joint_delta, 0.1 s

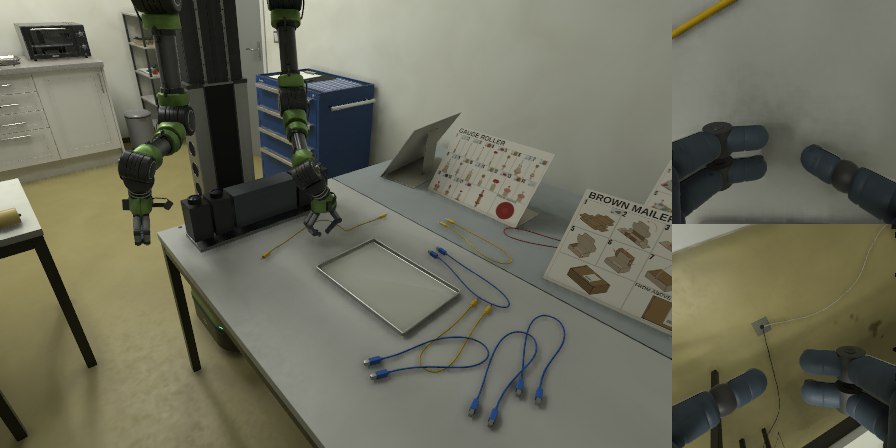R joints 38 -3 96 -15 -107 -22, 370 -479 833, 30 -23 -92, 91 -21 35, 21, tips 0 -20 129, 12 19 130, -12 18 130. L joints -27 19 52 -35 -79 -63, 529 52 745, 7 -11 -99, 19 98 -9, 21, tips 0 20 129, 12 -19 131, -12 -18 131. Torso joints 722. Base. Camera 1436 -662 1479, -65 56 -51, 64 77 3

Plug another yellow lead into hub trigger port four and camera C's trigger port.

R500500500500500500501t500500500i500500500m500500500 L500477584505451465501t500500500i500500500m500499499
